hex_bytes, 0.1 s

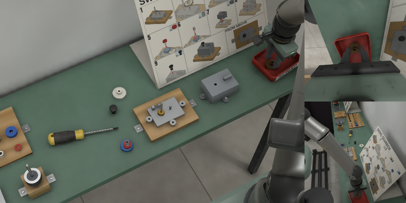R 392 1300 912, 0 100 0, -48 0 88, 30. Camera 1331, 1 86 50, 100 -1 0

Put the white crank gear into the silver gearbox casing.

876826755800800800B9F
